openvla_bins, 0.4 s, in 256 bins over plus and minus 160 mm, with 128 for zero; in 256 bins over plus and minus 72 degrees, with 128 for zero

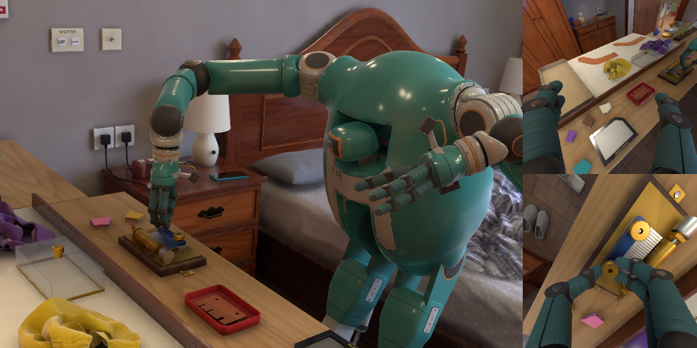R -222 106 1448, -7 95 30, -23 27 -93, 14, tips 0 -17 145, 12 15 145, -12 13 146. L 173 30 990, -93 36 3, -2 -14 99, 126, tips 0 75 145, 12 -74 147, -12 -74 147. Base. Camera 630, 7 -95 -31

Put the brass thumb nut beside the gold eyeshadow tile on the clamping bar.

128 130 129 125 170 141 0 128 128 128 128 128 128 128 128 128 128 128 128 128 128 128 255 128 128 128 128 128 128 128 128 128 128 128 128
